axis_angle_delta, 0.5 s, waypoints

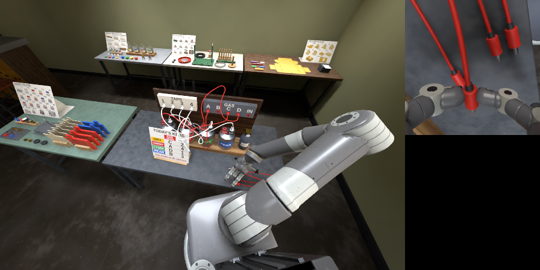R 378 -174 832, 16 14 -98, -69 72 -1, 12, tips 0 -21 158, 30 107 171, 0 14 161, -30 94 177. Base. Camera 15 140 1729, 62 -12 -77, -19 -98 0

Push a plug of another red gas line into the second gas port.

position: 4.4 -4.5 7.2; rotation: -0.77 0.33 0.55 27.7; gripper: 0.0; thumb: 0.0 1.4 -0.7; index: 0.0 -0.6 0.3; middle: 0.0 -2.1 -1.3; ring: 0.0 0.0 -0.1
base: 0.0 0.0 0.0
